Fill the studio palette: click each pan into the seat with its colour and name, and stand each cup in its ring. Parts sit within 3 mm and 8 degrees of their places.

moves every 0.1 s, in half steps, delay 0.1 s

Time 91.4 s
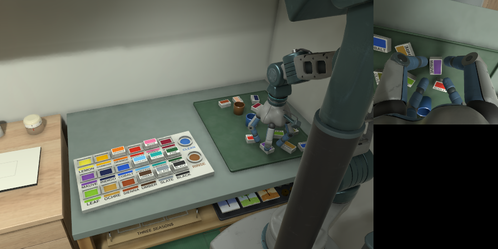C538 R571682461500600500404500529053t500464657i536500658m500536658r464500657e593578404

R500522500502500499500
R500516500
hold
R500504500t500504500i495500500m500494500r505500500
hold
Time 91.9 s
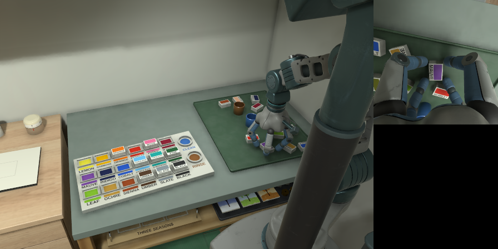C538 R571686461500600500404500529053t500464657i536500658m500536658r464500657e592578406

Rt500504500i495500500m500494500r505500500
Rt500499500i498500500m500499500r501500500
Rt500504499i493500498m500492497r507500498
Rt500509497i486500495m500485494r514500495
R500498500t500513495i481500492m500480491r519500492
R500478500m500481492
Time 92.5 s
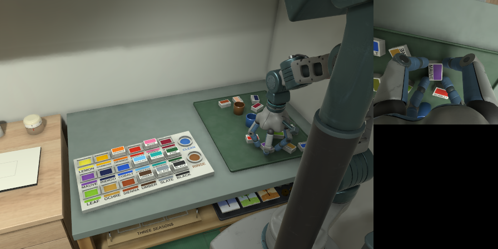C538 R571686461500600500404500529045t500468657i531500657m500531658r468500658e592578406

R497460499500502500500
R486454497500506500500t500510496i484500493
R467460492500512500500
R434472486500522500500
R407484480498534501500
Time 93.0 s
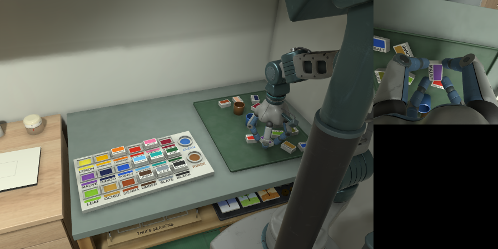C538 R567678460500600501406500534043t500469656i530500657m500530657r469500657e593577402

R386492475498538501500e468502522
R376498471500538500500
R374500467500538500500
R371500471500538500500
R374500472499538503500
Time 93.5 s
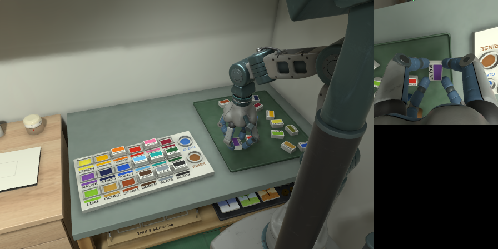C538 R538675453501600501422500563043t500469656i530500657m500530657r469500657e583578407

R374500472499540503500
R373500470501540502500
R373500470501538502500
R373500470501538502500
R374500472499538503500
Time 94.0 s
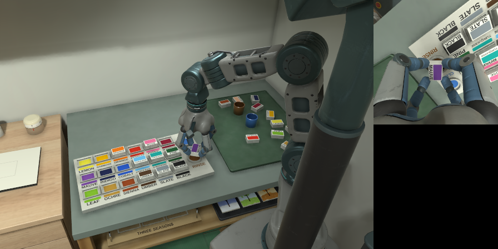C538 R504675445501600500449500586043t500469656i530500657m500530657r469500657e562580413

R374500472501538502500e406526513
R376500471501538502500
R376500471501540502500
R371500471501540502500
R373502470501538502500
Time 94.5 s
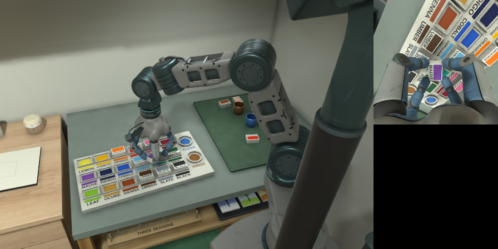C538 R470675436501600500483500598043t500469656i530500657m500530657r469500657e535586416

R376500471501538502500
R374500472501538502500
R376500473501538502500
R392502475501538502500
R412504480501536502500
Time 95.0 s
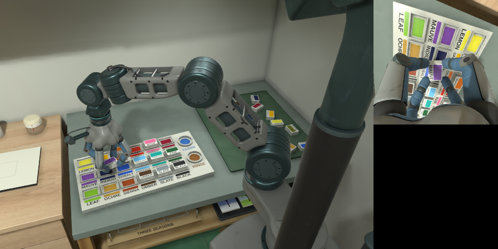C538 R437675428501600500518500598043t500469656i530500657m500530657r469500657e505597413

R438504486501528502500
R462504492501518502500m499482493
R483502496
R496500500
R500498500501500502500m499482493
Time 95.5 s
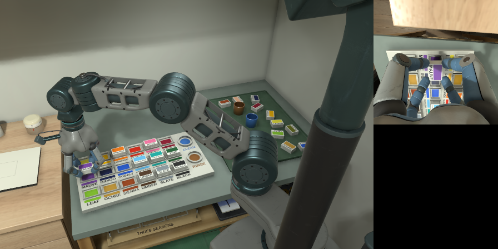C538 R422676424500600500539500592043t500469656i530500657m500530657r469500657e492604410

Rm499482493
R500502500m499482493
R500514500m499482493
R502526499m499482493
R502528499m499482493e500514504
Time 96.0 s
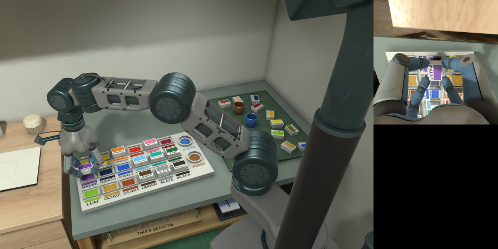C538 R421678424500600500539500592043t500469656i530500657m500530657r469500657e492604410

R502522499m498482493
R500514500m498482493
R500510500t500507498i488500496m499487495r514500495
Rt500503499i496500498m500495498r505500498
R501504502499502498500t500499500i501500500m500501500r499500500
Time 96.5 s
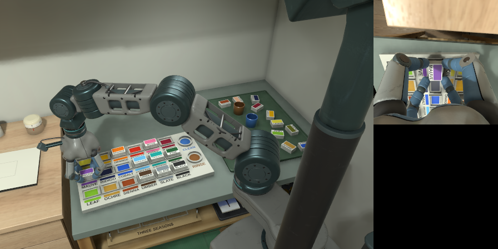C538 R422683424500600500539500592043t500469656i530500657m500530657r469500657e492606410

Rt500497500i503500500m500503500r497500500
R500502500500500500500t500496500i504500500m500504500r496500500
hold
hold
Ri502500500m500503500r498500500
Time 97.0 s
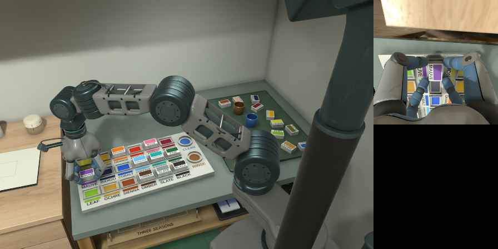C538 R422683424500600500540500592052t500464657i535500657m500535657r465500657e492606410

R500496500t500499500i502500500r498500500
R500482500
R500472500t500504501i495500500m500494500r506500500
R499476498t500510501i489500500m500488500r512500500
R500488500t500511500m500488500
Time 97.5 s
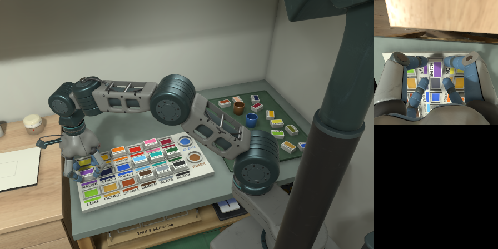C538 R422679424500600500540500592050t500465657i535500657m500535657r465500657e492605410

R500494500t500512500i489500500m500488500r512500500
R500500500t500502499i498500499m500497499r503500499
R500508500t500505498i492500497m500492497r508500497
R500518500t500504500i496500500m500497500r503500500
R500528500t500503501i498500501
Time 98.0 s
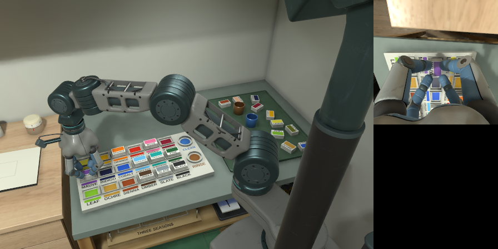C538 R421680424500600500540500592025t500477656i523500656m500521656r478500656e492605410

R500534500t500502502i499500502
R501540502t500501499i498500499m500497499r502500499
Rt500506497i490500496m500490496r510500496
R501524502t500511495i484500492m500483492r516500492
R501504502i485500493m500483493r515500493
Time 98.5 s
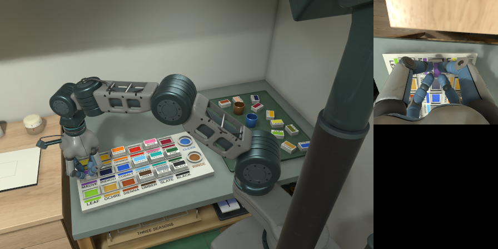C538 R421681424499600500539500592017t500481655i516500655m500517655r484500655e492605410

R503486507i491500495m500490495
R502474506t500503499i495500497r506500497
R501476497t500496501i502500500m500500499r498500500
R499484498t500485503i516500504m500514503r484500504
R500490500t500478504i524500505m500524505r475500505
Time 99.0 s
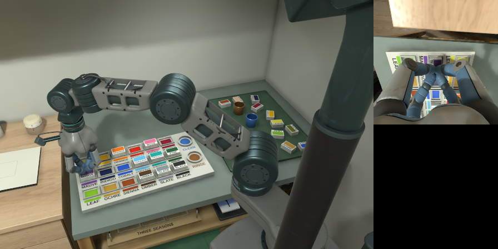C538 R422677424500600500540500592008t500485654i512500653m500512653r489500652e492604410

Rt500481503i523500504m500523504r477500504
Ri514500502
Rr494500501
R500498500
R500480500
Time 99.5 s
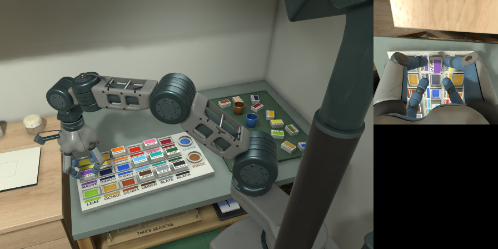C538 R421676424500600500540500592053t500464657i536500657m500536657r464500657e492604410

R503464501500498500500
R515460505500490500500
R531464511500480500500
R560474521500460500500
R586482530500442500500
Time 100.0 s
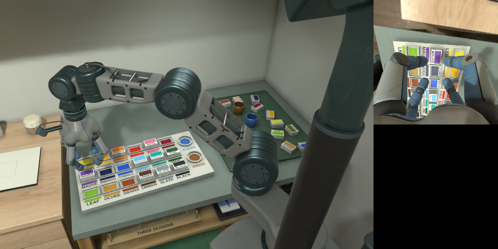C538 R426668426500600500529500596054t500464657i536500657m500537657r464500658e495601410

R606490537499436498500
R614496540499434498500e603464525
R618500540499434498500e606468521
R619498542499434498500e604470516
R618500540499434498500
